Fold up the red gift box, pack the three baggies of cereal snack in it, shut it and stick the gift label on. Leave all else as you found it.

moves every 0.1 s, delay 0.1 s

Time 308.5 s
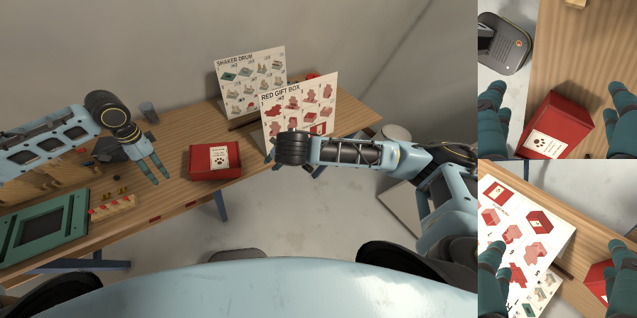C556 R538612335518580557438554443112t518434631i519566631m481566631r481434631e604569291 L429612321500600500439500580112t519566631i519434631m481434631r481566631e380557262 E495556

hold
hold
hold
L501500499
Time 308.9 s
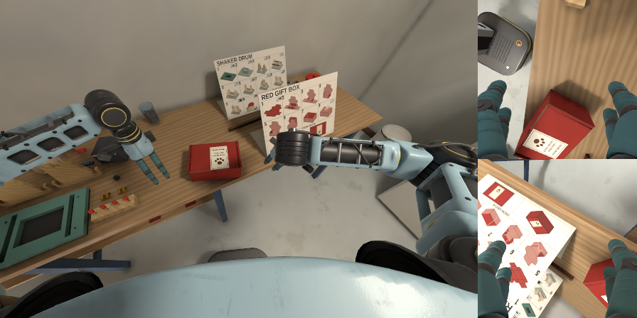C556 R538612335518580557438554443112t518434631i519566631m481566631r481434631e604569291 L429612321500600500439500580112t519566631i519434631m481434631r481566631e380557262 E495556

hold
hold
hold
hold
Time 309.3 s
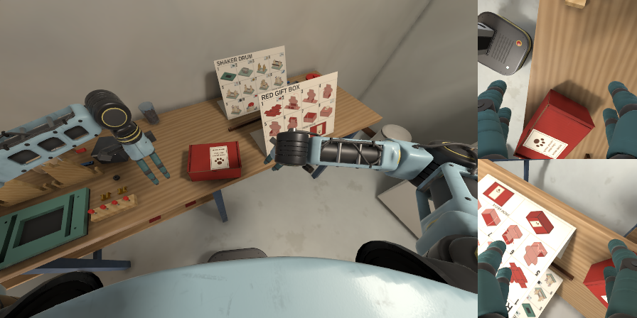C556 R538612335518580557438554443112t518434631i519566631m481566631r481434631e604569291 L429612321500600500439500580112t519566631i519434631m481434631r481566631e380557262 E495556

done
